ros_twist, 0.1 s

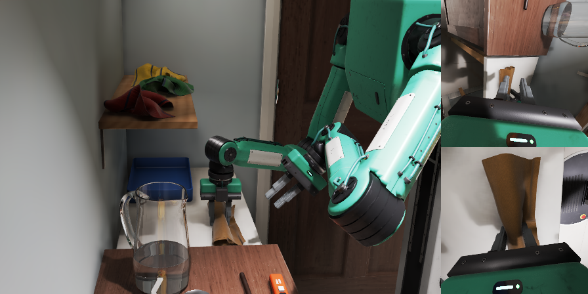R 502 -63 14, 0 0 -100, -100 1 0, 32. L 385 97 148, 71 -1 -70, 70 1 71, 24. Base. Camera 639 1175 618, -10 -95 -30, -99 10 2

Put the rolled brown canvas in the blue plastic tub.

right_twist: {linear: {x: 0.000, y: 0.000, z: 0.000}, angular: {x: 0.00, y: 0.00, z: 0.00}}
right_gripper: {position: 0.029}
left_twist: {linear: {x: 0.000, y: 0.000, z: 0.000}, angular: {x: 0.00, y: 0.00, z: 0.00}}
left_gripper: {position: 0.024}
cmd_vel: {linear: {x: 0.000, y: 0.000}, angular: {z: 0.00}}
